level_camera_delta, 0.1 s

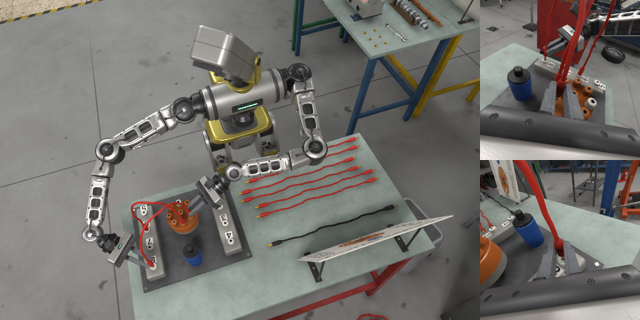R -400 1173 378, 84 41 -35, -38 0 -92, 14. L -249 1107 538, -76 42 -49, -54 0 84, 14. Base. Camera 1275, -6 83 56, 100 7 0

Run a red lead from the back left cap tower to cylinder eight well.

R500507500500500500486 L500508500500500500486 B500500500
